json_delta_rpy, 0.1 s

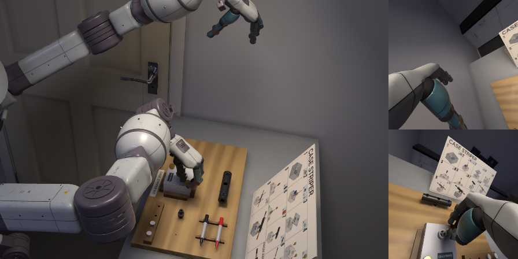R 773 -57 95, 3 -2 -100, 71 -70 3, 11, tips 21 41 153, 33 73 154, 9 72 154. L 940 195 477, -16 34 -93, -99 -4 16, 119, tips 21 14 152, 30 -130 154, 6 -130 154. Base. Camera 548 -1090 1157, 17 76 -63, 98 -17 6

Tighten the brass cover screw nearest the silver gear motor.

{"right": {"position": {"x": 0.5, "y": -0.6, "z": -0.2}, "rotation": {"roll": 0.2, "pitch": 0.1, "yaw": 8.4}, "grip": 0.10, "thumb": {"thumb_x": 0.1, "thumb_y": -1.1, "thumb_z": -0.2}, "middle": {"middle_x": 0.0, "middle_y": 1.4, "middle_z": -0.4}}}
